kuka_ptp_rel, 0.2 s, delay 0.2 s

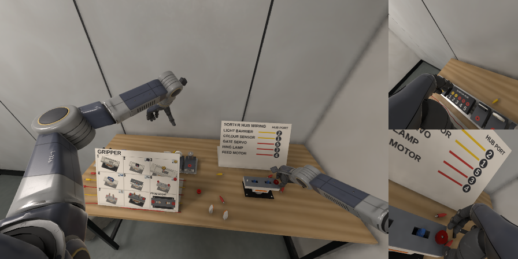R joints 48 77 -115 66 54 -33 53, 625 -324 99, 1 -1 -100, 99 -12 1, 31, tips 15 24 124, 24 70 125, 6 70 125, -10 40 66, -21 39 60. L joints 33 99 -84 67 60 -98 101, 636 284 384, 13 -8 -99, -36 -93 3, 96, tips 15 12 123, 21 -106 124, 4 -106 125, -13 -107 122, -28 -104 102. Torso joints 701. Base. Camera 120 19 756, 77 18 -61, 22 -98 0

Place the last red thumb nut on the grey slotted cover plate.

R: PTP_REL {A1 0.12, A2 1.46, A3 0.89, A4 2.38, A5 1.07, A6 -1.80, A7 -0.31}
R: GRIP(33.1)
